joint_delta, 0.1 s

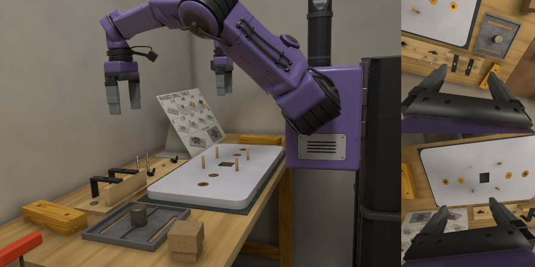R joints 150 55 63 119 -10 -119 98, 372 -203 276, 0 0 -100, 0 100 0, 94. L joints 143 25 44 78 -8 -106 65, 547 195 271, 0 0 -100, 0 100 0, 94. Torso joints 709. Base. Camera 63 969 363, 33 -92 -20, -95 -32 -6

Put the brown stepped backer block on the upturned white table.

R502523491511491493500482 L513522494533486512500484 B500500500
